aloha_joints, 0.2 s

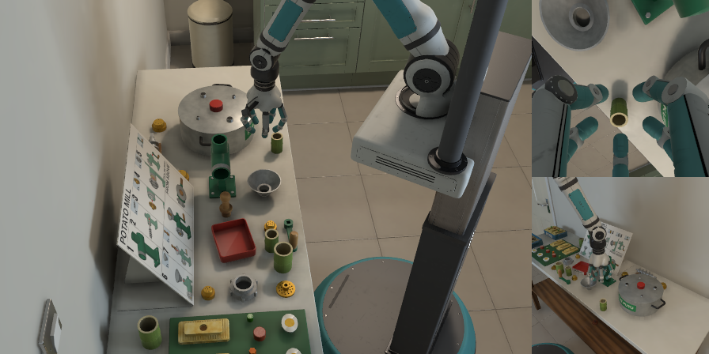R joints -8 33 122 0 25 64, 492 62 159, 1 0 -100, 56 -83 1, 52, tips 0 -34 146, 33 -11 146, 20 27 147, -20 28 147, -33 -10 147. Torso joints 835. Base. Camera -203 1312 1380, 34 -62 -71, -87 -49 1
[-0.141, 0.567, 2.129, 0.001, 0.431, 1.113, 0.33, 0.000, -0.034, 0.146, 0.033, -0.011, 0.146, 0.020, 0.027, 0.147, -0.020, 0.028, 0.147, -0.033, -0.010, 0.147, 0.835, 0.000, 0.000, 0.000]

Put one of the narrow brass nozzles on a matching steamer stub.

[-0.250, 0.532, 2.238, -0.005, 0.367, 0.930, 0.33, 0.000, -0.033, 0.146, 0.033, -0.011, 0.146, 0.020, 0.027, 0.147, -0.019, 0.028, 0.146, -0.033, -0.010, 0.147, 0.835, 0.000, 0.000, 0.000]
